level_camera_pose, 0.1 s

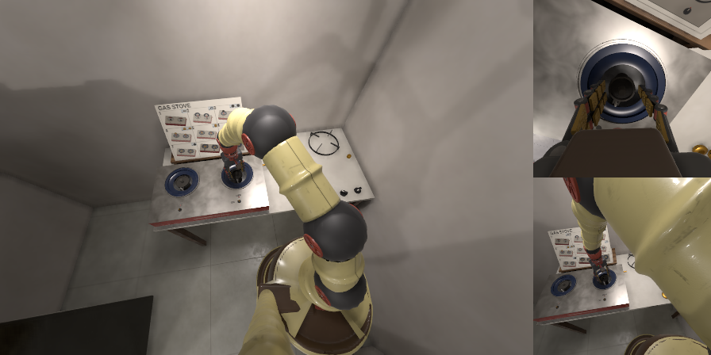R -163 846 497, 0 100 0, 84 0 55, 67. Base. Camera 956, 0 88 48, 100 0 0
R459712374500600500584500555067 B500500500

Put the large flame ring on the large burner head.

R464705373500600500582500557085
